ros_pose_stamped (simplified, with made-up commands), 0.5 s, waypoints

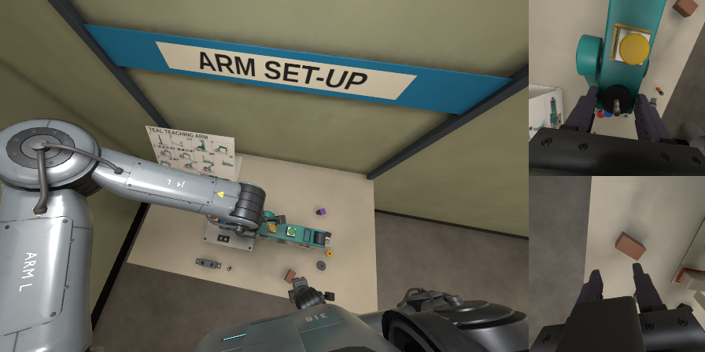R 31 -110 874, 0 0 -100, 100 0 0, 45. L 289 17 1059, 0 0 -100, -93 37 0, 52. Base. Camera 215 -11 1704, 36 -7 -93, -19 -98 0
right_pose: {position: {x: 0.0307, y: -0.1101, z: 0.8743}, orientation: {x: -0.707, y: -0.708, z: 0.000, w: 0.001}}
right_gripper: {position: 0.0451}
left_pose: {position: {x: 0.2886, y: 0.0170, z: 1.0588}, orientation: {x: -0.561, y: 0.828, z: 0.000, w: 0.002}}
left_gripper: {position: 0.0524}
base: {forward: 0.0000, left: 0.0000, turn_left: 0.000}

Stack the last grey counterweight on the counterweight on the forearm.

right_pose: {position: {x: 0.0345, y: -0.1221, z: 0.8703}, orientation: {x: -0.707, y: -0.708, z: 0.000, w: 0.001}}
right_gripper: {position: 0.0641}
left_pose: {position: {x: 0.2885, y: 0.0169, z: 1.0723}, orientation: {x: -0.561, y: 0.828, z: 0.000, w: 0.001}}
left_gripper: {position: 0.0553}
base: {forward: 0.0001, left: 0.0000, turn_left: 0.000}
